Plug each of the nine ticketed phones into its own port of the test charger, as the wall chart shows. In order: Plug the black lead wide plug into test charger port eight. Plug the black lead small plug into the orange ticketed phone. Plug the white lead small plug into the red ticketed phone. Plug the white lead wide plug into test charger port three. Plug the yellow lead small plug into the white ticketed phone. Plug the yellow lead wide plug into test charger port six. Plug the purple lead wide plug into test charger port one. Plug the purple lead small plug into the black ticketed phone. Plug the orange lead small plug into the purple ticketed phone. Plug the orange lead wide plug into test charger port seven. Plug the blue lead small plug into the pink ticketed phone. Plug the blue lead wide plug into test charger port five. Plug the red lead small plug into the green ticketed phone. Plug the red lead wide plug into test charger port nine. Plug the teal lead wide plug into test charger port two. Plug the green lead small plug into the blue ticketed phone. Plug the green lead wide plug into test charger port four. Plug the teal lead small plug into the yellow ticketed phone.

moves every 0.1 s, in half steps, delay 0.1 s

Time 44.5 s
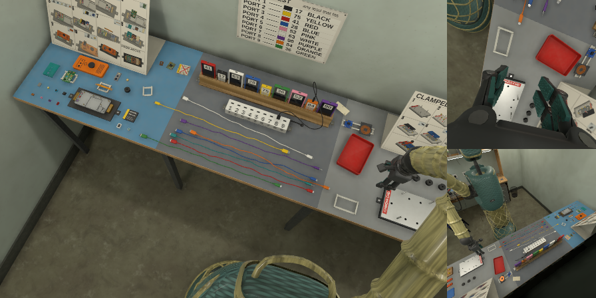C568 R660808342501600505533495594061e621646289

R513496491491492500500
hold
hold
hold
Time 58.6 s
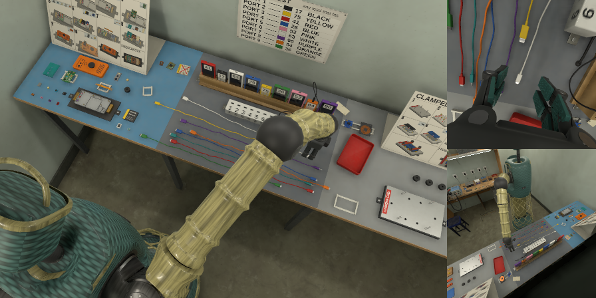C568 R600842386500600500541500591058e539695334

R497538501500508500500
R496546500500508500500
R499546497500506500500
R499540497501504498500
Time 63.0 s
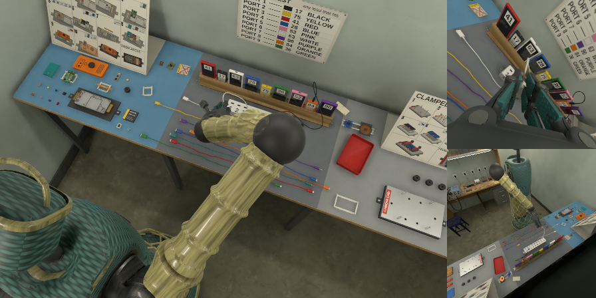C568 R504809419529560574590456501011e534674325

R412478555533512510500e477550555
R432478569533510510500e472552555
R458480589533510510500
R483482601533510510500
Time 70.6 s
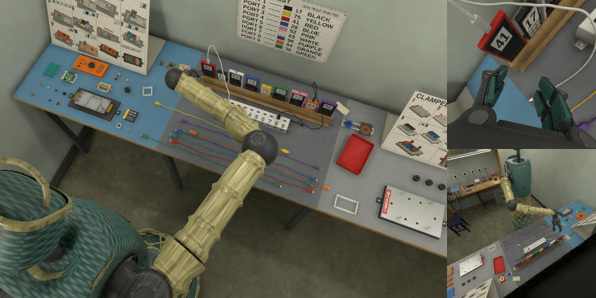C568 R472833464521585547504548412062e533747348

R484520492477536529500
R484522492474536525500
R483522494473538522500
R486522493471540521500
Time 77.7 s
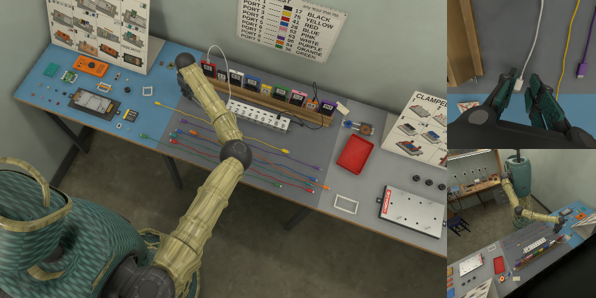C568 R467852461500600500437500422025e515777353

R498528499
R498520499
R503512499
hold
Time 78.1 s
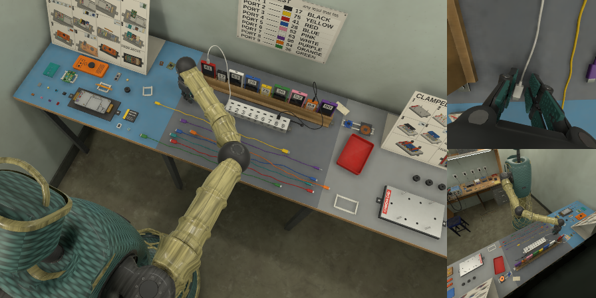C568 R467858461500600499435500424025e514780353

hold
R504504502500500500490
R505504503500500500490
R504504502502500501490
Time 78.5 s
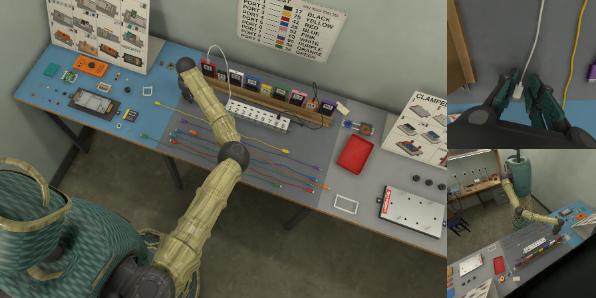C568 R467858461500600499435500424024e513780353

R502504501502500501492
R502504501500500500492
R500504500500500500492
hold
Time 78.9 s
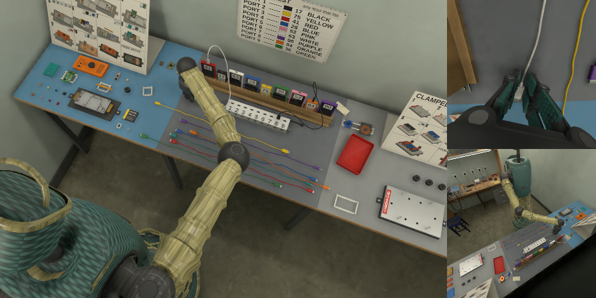C568 R468858461500600500435500424015e513780353

hold
hold
hold
R500496500e502506496
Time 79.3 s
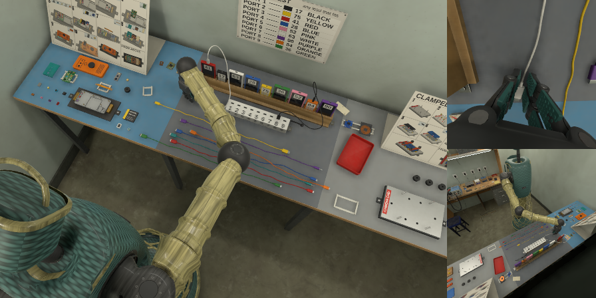C568 R468858461500600500435500424015e514780353

R501486498503498499500
R504464493506492496500
R503442486510486494500
R505426476516476490500
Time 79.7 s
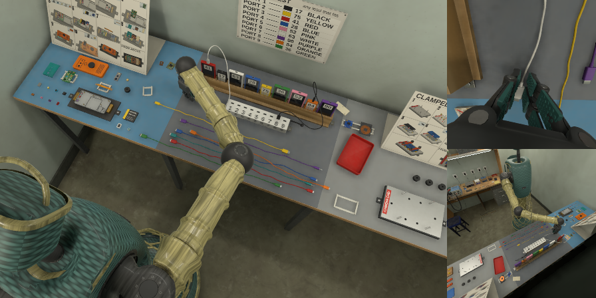C568 R468853460502600503439504421015e517779352

R508420466522468487500
R510416462524464483500
R511416461525462481500
R511414461524462479500e564452461
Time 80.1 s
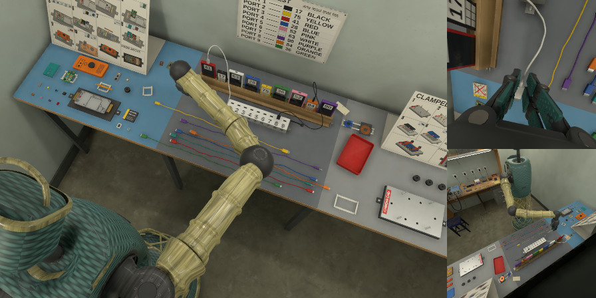C568 R470835453510597523461525411015e532769345

R514416458523462476500
R521426457522464473500
R529438454521466470500
R546458449521466468500
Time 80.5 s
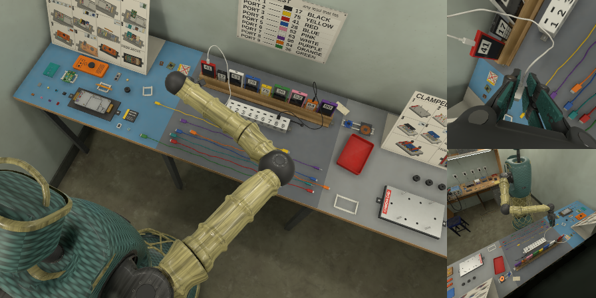C568 R474818444518588544494546411015e546757336

R561472445521468468500
R568482444521468466500
R571486442521470463500
R573488443520474461500
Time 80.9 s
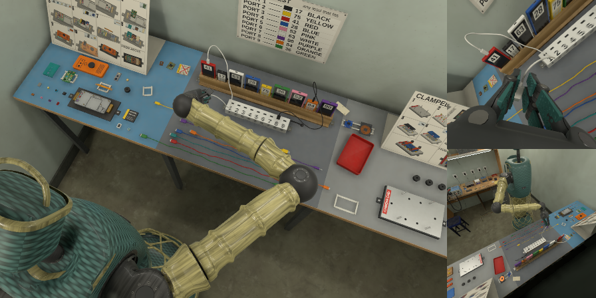C568 R487812432526573564529557423015e560749321

R572490446518476460500
R571500461517476457500
R569514478517478457500
R564534501517482457500
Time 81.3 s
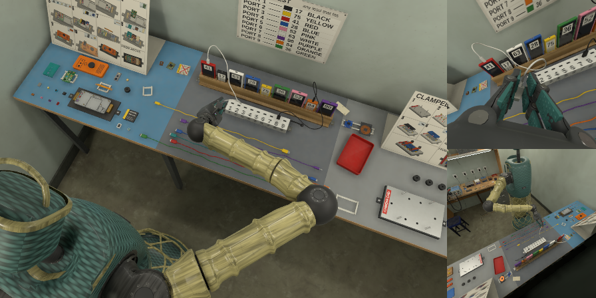C568 R504810422532554578560553439015e571745304

R562546520518484455500
R559554529517484453500
R558554536517486453500
R555550538517490453500
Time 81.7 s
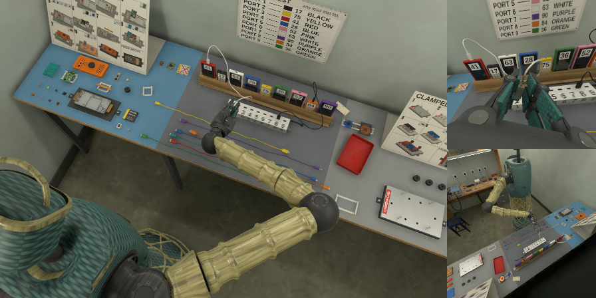C568 R517820426536531588582534455015e574749299

R550544543516492454500
R540536545514496458500
R530532542512498462500
R520532532510498471500
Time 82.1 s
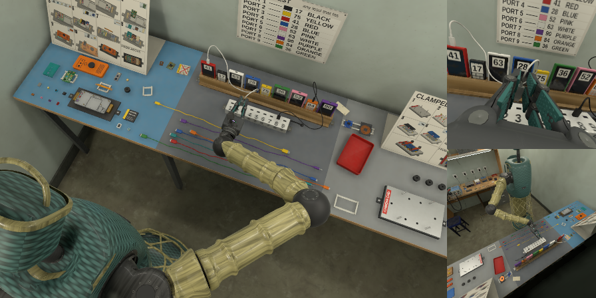C568 R528829435537508592592509462015e570757304

R513532520506500483500
R506524510
R503518504501500498500
hold
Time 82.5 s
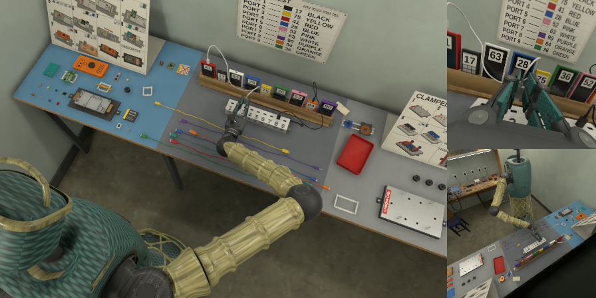C568 R530835439537500593593500463015e566762309

R500502500
hold
hold
R500510500
R503520499
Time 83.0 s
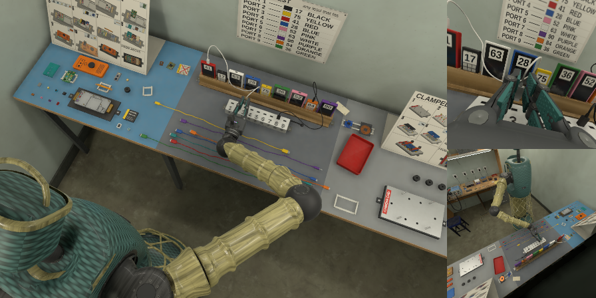C568 R530837439537500593593500463015e566763309

R504526497
R501524498
R498518499
R499514502
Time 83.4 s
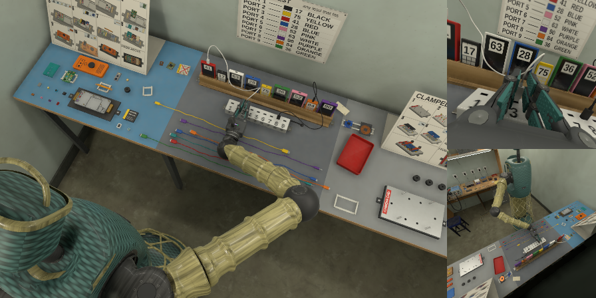C568 R531841438537500593593500463015e565766310

R499514502497502501500
R500518500
R500522500
R497522501496498500500
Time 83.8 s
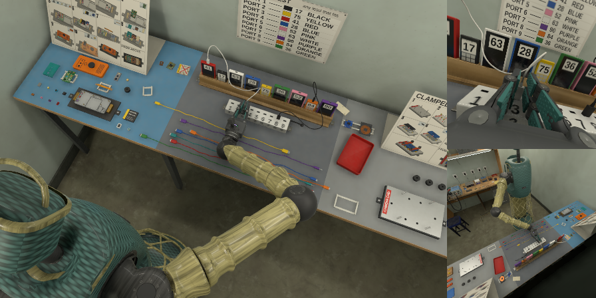C568 R531844439538500593593500462015e564768311

R497516501
R500514500496500503500
R500508500499500502500
R500504500
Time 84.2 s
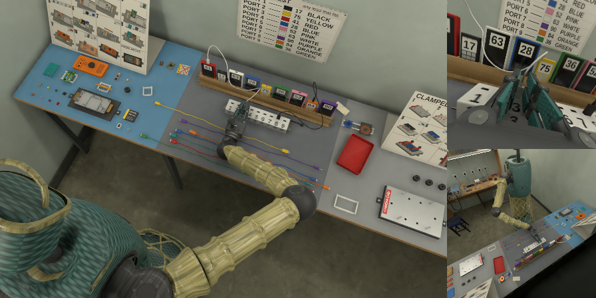C568 R531845439537500593593500463015e564769311

R500502500
hold
hold
R500502500500500500510
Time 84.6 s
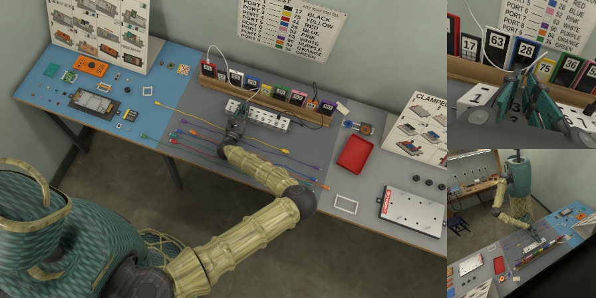C568 R531845439537500593593500463015e564768311

R500502500500500500506
hold
hold
R498498495
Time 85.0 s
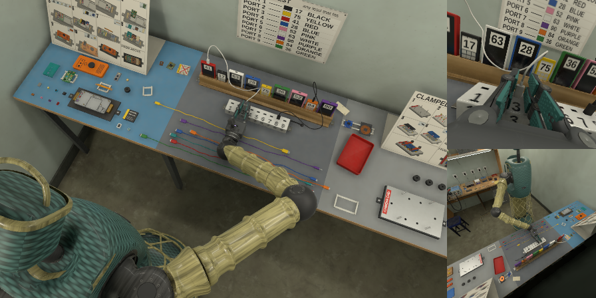C568 R531845439537500593593500463021e564769311

R496498491
R490494479
R484488465501500503500
R476478454497500510500
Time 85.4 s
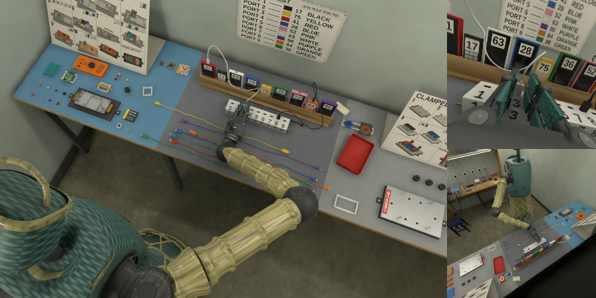C568 R530844436537500593593500463021e565768309

R468464453492500521500
R464452455487502531500
R459446462482506540500
R449448477481508547500
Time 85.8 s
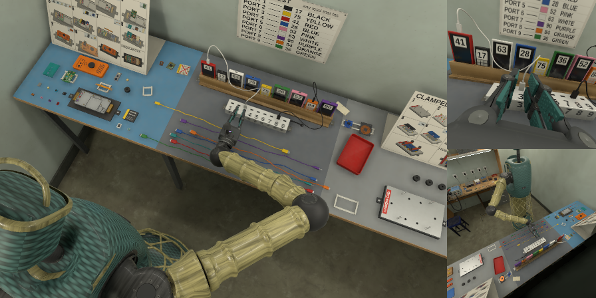C568 R522836425537515592591514461021e570762302

R436462495479510550500
R422478513478512549500
R408492528477516547500
R399500537477518547500
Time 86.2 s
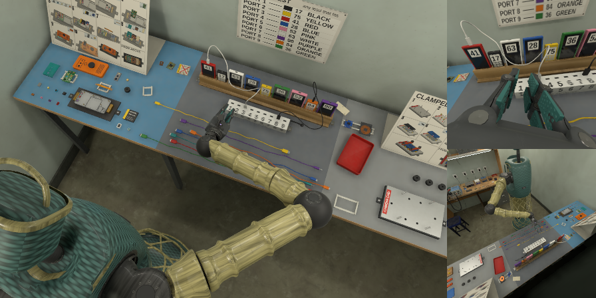C568 R507829425535542584577539449021e571756303

R399502541477520547500
R399500541476522544540
R400500539475524541540
R397500540476526539539
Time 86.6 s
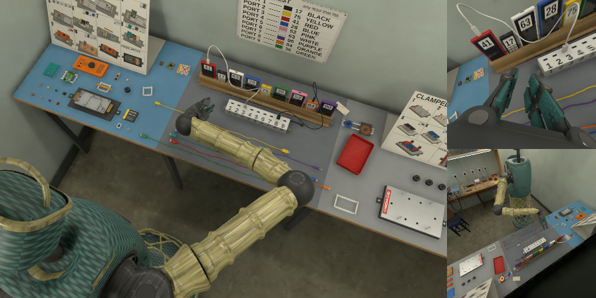C568 R485829433529567569551550430031e560758319

R399500541474528538500
R400500539473530536500
R401500538472532533500
R402502536473532531500
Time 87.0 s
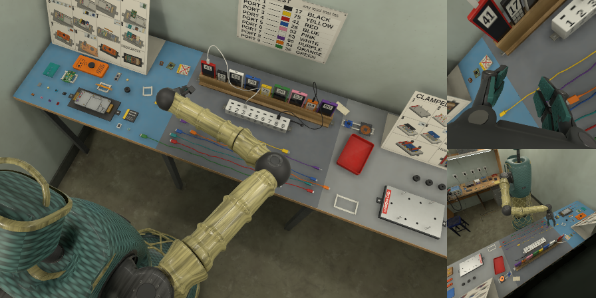C568 R463830442520586547519544412062e544763337

R404506535472534529500
R412516532471536526500
R422530526472536524500
R435542519471534521500
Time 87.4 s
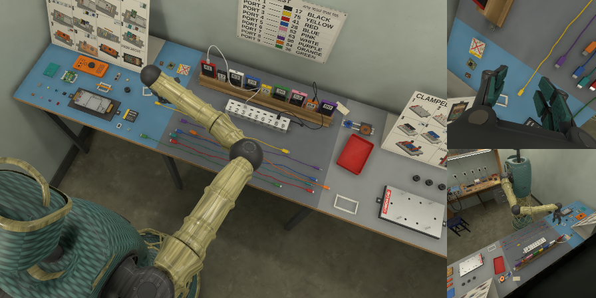C568 R442832449510597522486524404062e524769351

R446546513473532518500
R460542509478526513500
R473528504485516508500
R486514502494508504500
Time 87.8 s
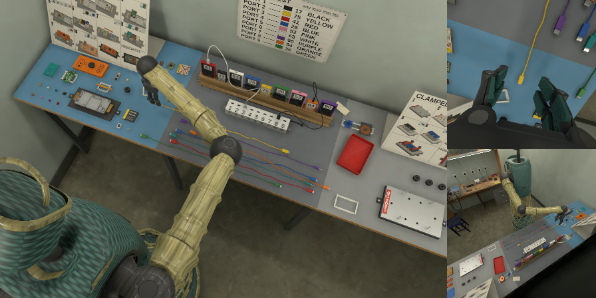C568 R432841452502600503465503406062e507777357

R496504500499504502500
hold
R500500500
hold
R500504500500500500460
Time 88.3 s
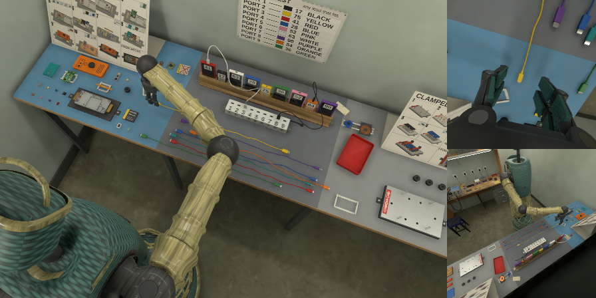C568 R430843452500600500461500408062e504778358

R503512499
R505526498e498518495
R506536496e499522493
R505540498e497524492
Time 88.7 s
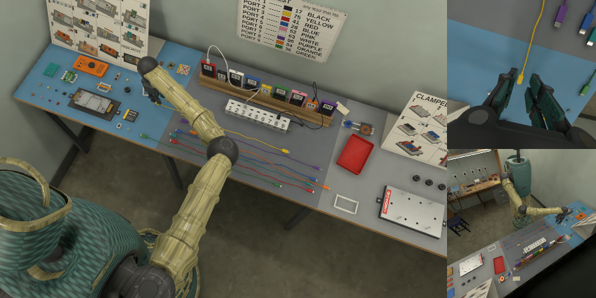C568 R431845452500600500461500408026e504780357

R504540497e496522494
R501540498
R500534500
R500524500
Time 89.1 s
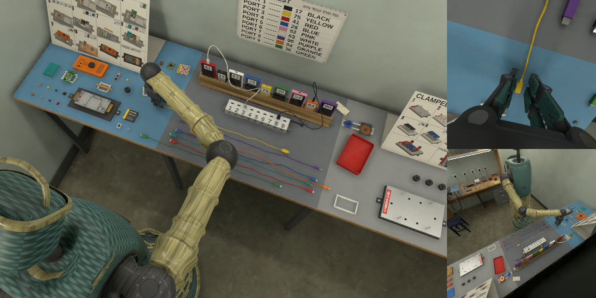C568 R432855451500600500461500408022e503785356

R500514500
R500506500
R498506499
hold
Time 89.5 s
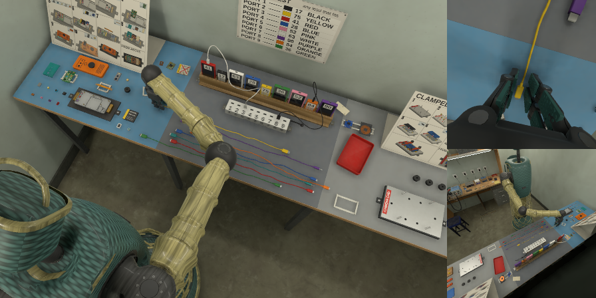C568 R432858452500600500461500408022e502786356

hold
R498506499500500500490
R498506499500500500490
R498506499502500501490
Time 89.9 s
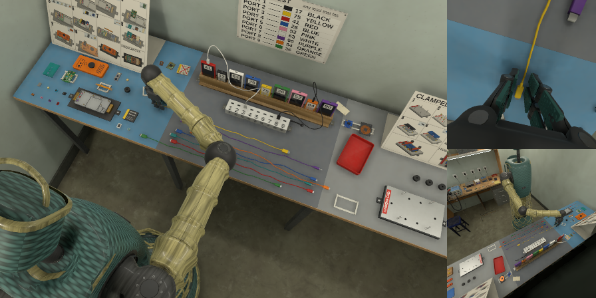C568 R432858452501600500461500408022e502786356

R500504500502500501487
hold
R501504503
hold
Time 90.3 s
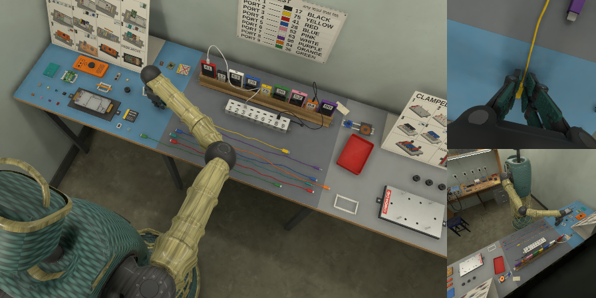C568 R432858451501600500461500408012e502786356

R502504501
R502504501
hold
hold
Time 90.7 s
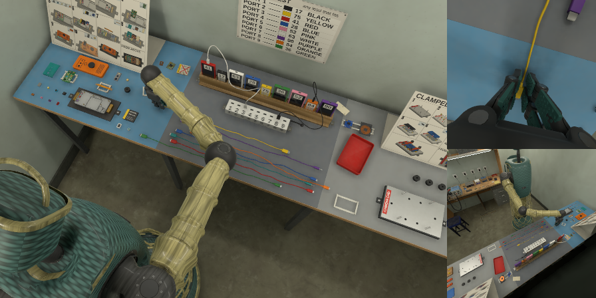C568 R432858451500600500461500408011e502786356

R502496501
R504486500
R507462495505494498500
R512440490512486495500
R517422484519478489500
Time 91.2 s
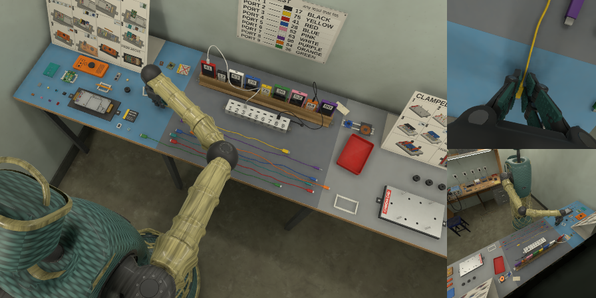C568 R433855451501600502463502407011e505784356

R527416478525470486500
R538414472528466480500
R549418469529466479500e580444469
R561426468528466476500e582446461
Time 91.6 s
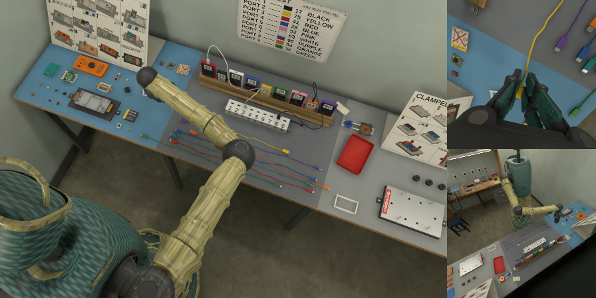C568 R439837446509597522484523404011e520772352

R575438466526466475500e588446450
R586444462525468472500
R591448461524470470500
R591448461523472467500
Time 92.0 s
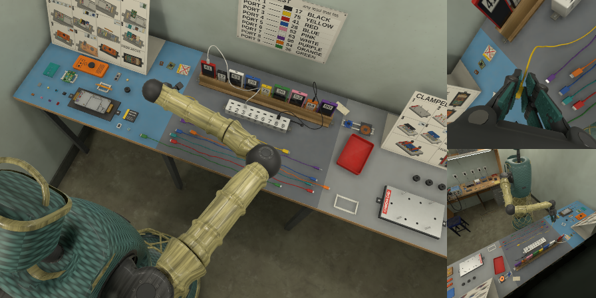C568 R455822439518587545515543411011e539760341

R592448463523472467500
R590450467522474464500
R589454478523476462500
R585460504522478460500
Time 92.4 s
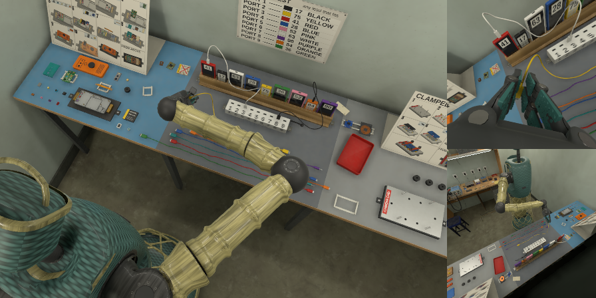C568 R475810431527571565546550427011e556748326

R580468533521478459500
R575476560521480459500
R574480575521484457500
R573482581522486455500
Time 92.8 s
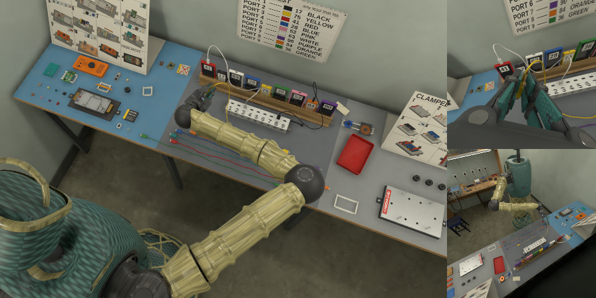C568 R493803437533550580571543445011e563740318

R573482581522486455500
R568490579521490454500
R560500572521492454500
R548514564519494458500
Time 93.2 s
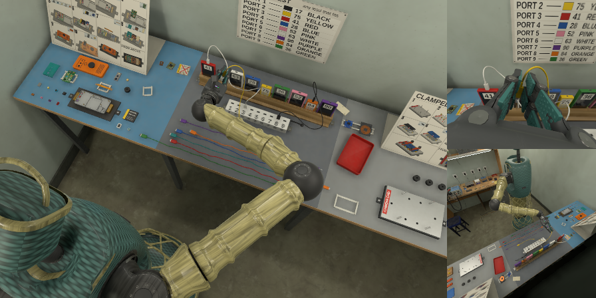C568 R509799455537524590588523458011e561739321

R539524553516496463500
R524532537511498474500
R514534521508500484500
R506526510
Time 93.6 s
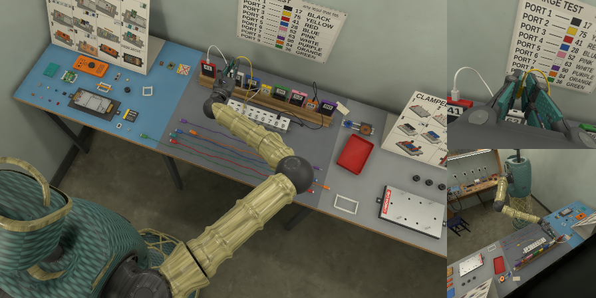C568 R518804467537503593593502463011e556745326

R501518503
hold
hold
hold
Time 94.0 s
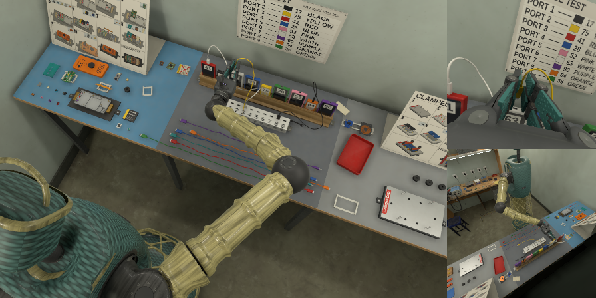C568 R519808468537500593593500463011e555748328

R502508501
R503518499
R503524499
R504522497
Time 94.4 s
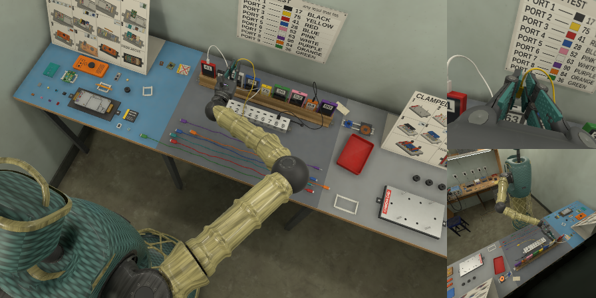C568 R519809468538500593593500462011e555750328

R501516498
R500510500
R500508500
R500508500
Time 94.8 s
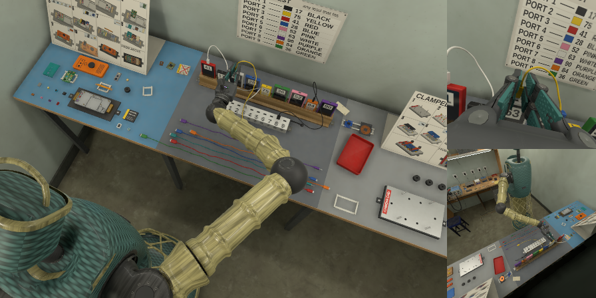C568 R520813468537500593593500463011e554752328

R498512499498500499500
R498516499497500501500
R500520500
R500520500495500502500
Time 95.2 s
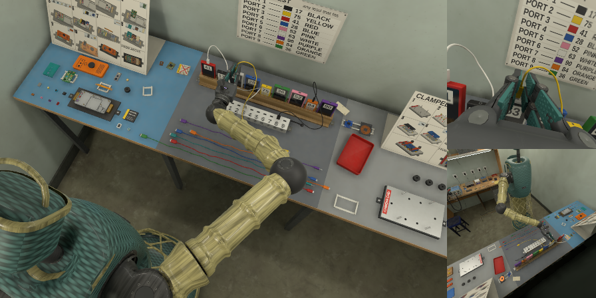C568 R520815468538500593593500462011e554753328

R497518501
R498512499
R498508499500500500500
R497502501
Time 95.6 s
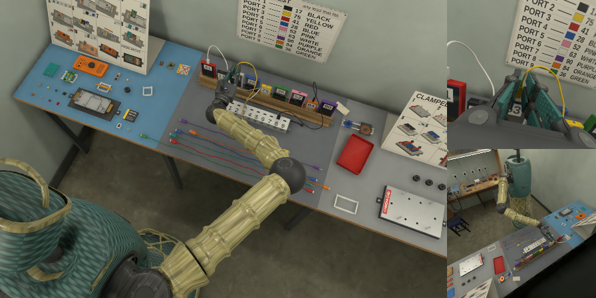C568 R520816468538501593593500462011e554753328

hold
R498502499500498500500
hold
hold
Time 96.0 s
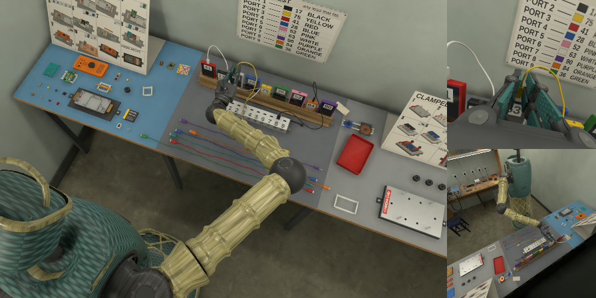C568 R520816468538500593593500462011e554753328

R497500501498500499511
hold
hold
R500500500
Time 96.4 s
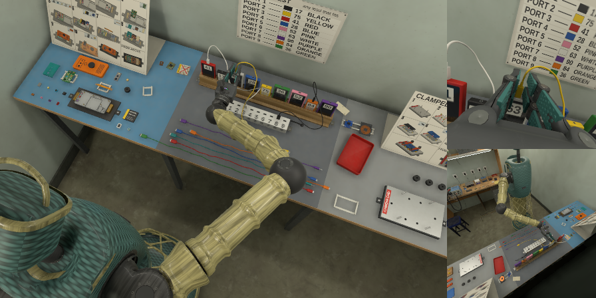C568 R520816468537500593593499463022e554753328

R501500498
R499498493
R496496487
R488494474
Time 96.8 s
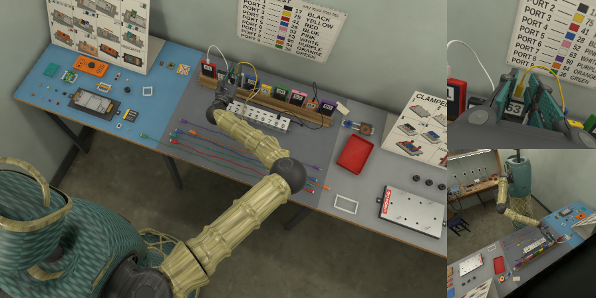C568 R520816467537500593593499463023e554753328

R482490460496500498500
R478488445488500496500
R478488433479498492500
R478492424469496487500
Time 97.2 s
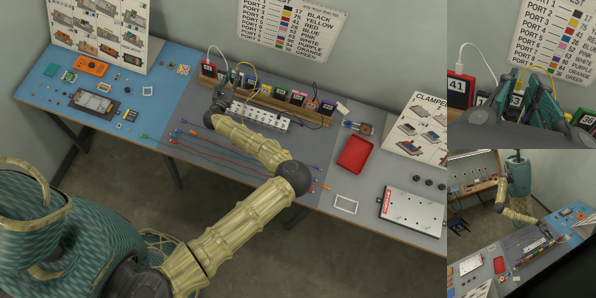C568 R516814458537503593593497463023e558750324

R478494420462496483500
R478494418456494480500
R483496418454492479500
R494500423453490481500
